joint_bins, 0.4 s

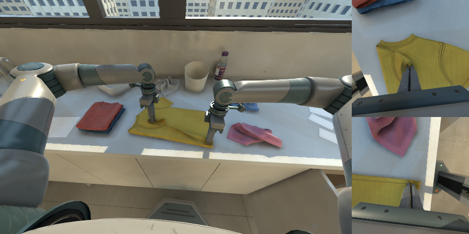R joints 92 35 -98 123 95 -83 1, 454 -122 17, -13 1 -99, -99 8 13, 4. L joints 91 38 -97 105 96 -87 -28, 556 184 17, -14 1 -99, 99 -8 -14, 3. Torso joints 664. Base. Head 6 47. Camera 134 8 518, 67 7 -74, 10 -99 0

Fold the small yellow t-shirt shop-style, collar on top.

128 128 128 129 128 128 130 2 128 128 128 129 128 128 129 1 128 128 128 128 128 128
